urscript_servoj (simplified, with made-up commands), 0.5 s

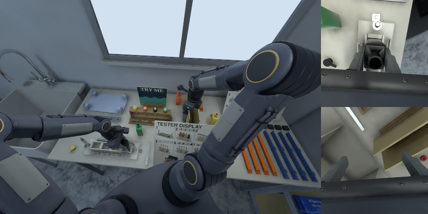R joints 8 11 -16 117 -22 46 -39, 347 -360 213, 0 0 -100, 50 -87 0, 110. L joints 0 48 20 114 -36 35 -73, 372 44 104, -13 -22 -97, -86 51 0, 36. Torso joints 592. Base. Head -25 52. Camera 41 -32 799, 56 -26 -79, -42 -91 0
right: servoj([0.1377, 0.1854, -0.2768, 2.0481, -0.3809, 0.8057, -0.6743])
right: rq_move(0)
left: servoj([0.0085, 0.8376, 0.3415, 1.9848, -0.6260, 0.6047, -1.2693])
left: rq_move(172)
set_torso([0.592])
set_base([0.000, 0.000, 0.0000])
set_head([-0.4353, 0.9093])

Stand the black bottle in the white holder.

left: servoj([0.0034, 0.8685, 0.3190, 1.9812, -0.6454, 0.5739, -1.2613])
left: rq_move(195)
set_base([0.000, 0.000, 0.0001])
set_head([-0.4332, 0.9086])
